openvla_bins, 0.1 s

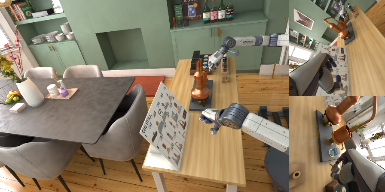R 523 -204 1483, 3 64 77, -87 40 -30, 16, tips 15 25 124, 15 68 125, 7 44 67, -10 40 59, -21 40 54. L 296 143 889, -12 73 67, 13 68 -72, 16, tips 17 -25 106, 17 -68 107, 6 -43 74, -10 -40 66, -21 -39 60. Base. Camera 899, -21 -79 -58

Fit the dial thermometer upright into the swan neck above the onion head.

124 123 119 135 119 132 4 128 128 128 128 128 128 128 128 127 128 128 128 128 128 128 128 128 128 128 128 128 43 128 128 128 128 128 128 128 128 128 128 128 128 128 128 128 128 128 128
